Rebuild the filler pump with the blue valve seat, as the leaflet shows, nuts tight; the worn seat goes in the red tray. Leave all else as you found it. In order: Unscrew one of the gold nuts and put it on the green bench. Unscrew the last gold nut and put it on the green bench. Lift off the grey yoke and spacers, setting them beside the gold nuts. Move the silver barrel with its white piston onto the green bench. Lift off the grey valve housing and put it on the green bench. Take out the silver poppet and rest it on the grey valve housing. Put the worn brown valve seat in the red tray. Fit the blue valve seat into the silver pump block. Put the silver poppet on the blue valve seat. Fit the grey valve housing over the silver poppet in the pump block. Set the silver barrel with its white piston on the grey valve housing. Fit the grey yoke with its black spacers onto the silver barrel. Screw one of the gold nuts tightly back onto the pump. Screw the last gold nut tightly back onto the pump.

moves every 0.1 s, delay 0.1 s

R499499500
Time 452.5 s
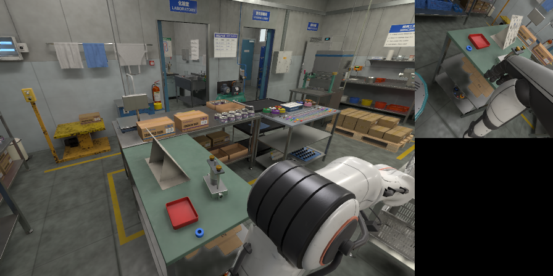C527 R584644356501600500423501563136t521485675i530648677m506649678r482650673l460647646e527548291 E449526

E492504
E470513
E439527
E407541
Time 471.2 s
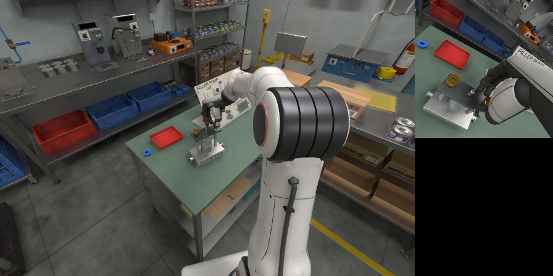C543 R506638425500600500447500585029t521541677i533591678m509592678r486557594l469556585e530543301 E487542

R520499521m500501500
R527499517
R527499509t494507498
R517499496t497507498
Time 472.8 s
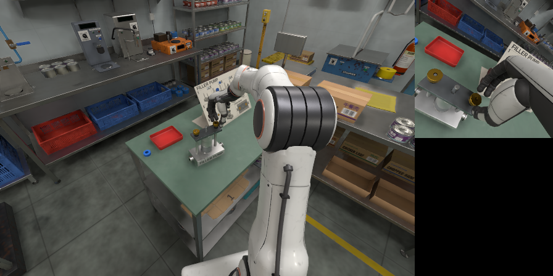C543 R514638431500600500447500585033t522538677i534592678m509592677r486557594l469556585e532545306 E487542

R504498484t499502500
R492498477t501499500
R480499476
R474501479i500492499
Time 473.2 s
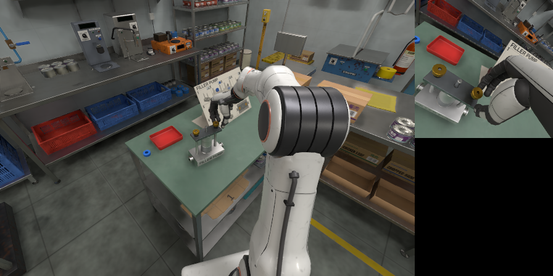C543 R514638425500600501447499585034t521541676i534601679m509592677r486557594l469556585e532543301 E487542

R475501489i499490498
R482501500m501491498
R496500513i499500500m500492498
R508500520i500502500m500498499
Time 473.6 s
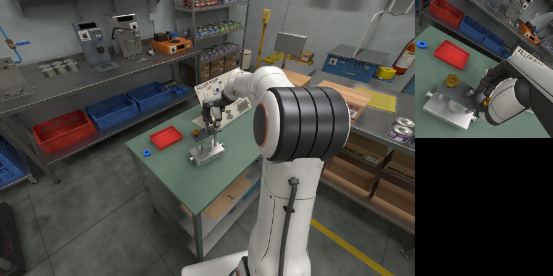C543 R506638424500600500447500585030t521540676i534591677m509593678r486557594l469556585e530542299 E487542

R519500520m500501500
R526499517
R526499508t494507499i500500501
R519499499t497508499
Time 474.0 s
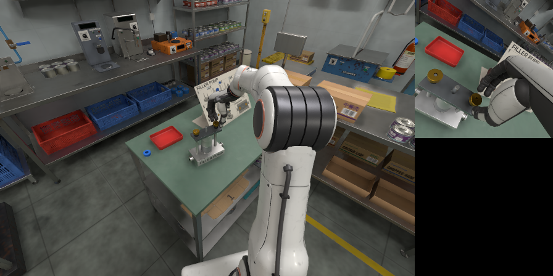C543 R515638431500600499447500585033t521539677i534593678m509593678r486557594l469556585e532546306 E487542

R510498496t500502499
Rt501500500
hold
hold
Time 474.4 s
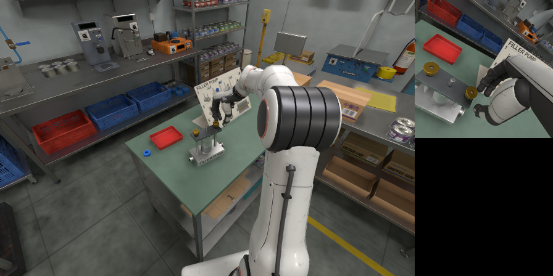C543 R518638430500600500447500585030t521541676i533593678m509593678r486557594l469556585e533545306 E487542

hold
hold
R500498498
R500498497
hold
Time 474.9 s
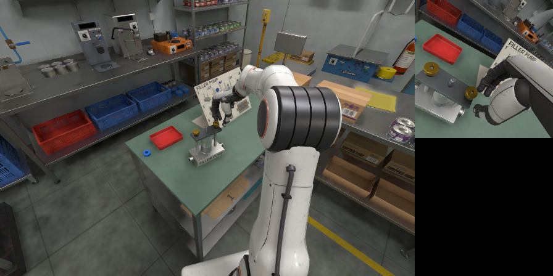C543 R518638430500600500447500585031t521541677i533593678m509593678r486557594l469556585e533545305 E487542

hold
R496500490
R490501480
R481500477
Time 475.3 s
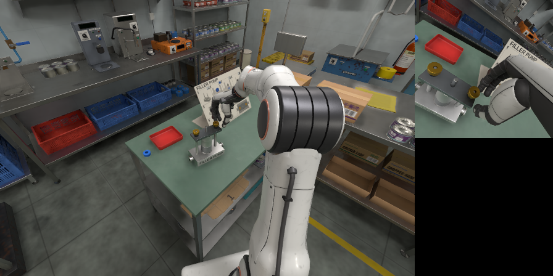C543 R516638426500600501447499585034t521541677i534599680m509593678r486557594l469556585e532543302 E487542

R475501478i500493498
R476500487i500490497
R480501497m500491498
R493500511i500499500m500491498
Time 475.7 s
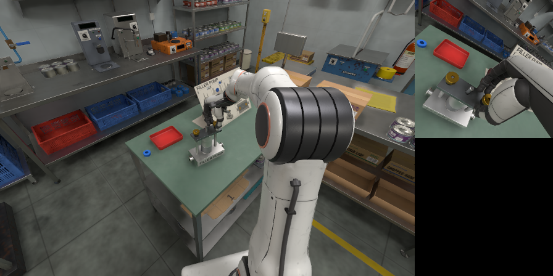C543 R507638422500600501447500585032t521540677i534591677m509597679r486557594l469556585e530542298 E487542

R506499520i500501501m500497499
R518499521i500502501m500501500
R526499518
R528499510t494506499
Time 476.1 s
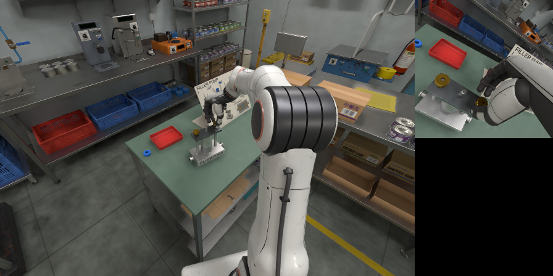C543 R510638429500600499447501585038t526533678i534592678m509592677r486557594l469556585e531545305 E487542

R521499499t495509498
R507498486t499503499
R495497478t501500500
R482498477
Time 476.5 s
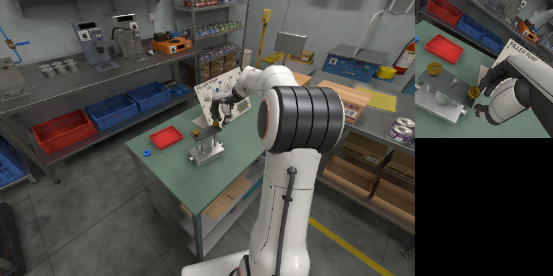C543 R517638428500600500447500585031t520542676i534596679m509593678r486557594l469556585e533545304 E487542

R474500478i499492498
R474500487i499489498m500499500
R479501497m500491498
R493501510i500500501m500491498
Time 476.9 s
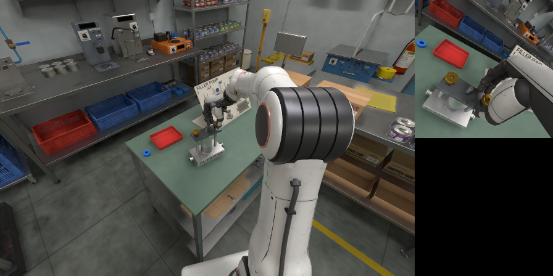C543 R506638422500600500447500585030t521541677i534590678m509594678r486557594l469556585e530542299 E487542

R506500519i500502500m500497499
R518499521i500502500m500501500
R525498518
R527499510t493506499
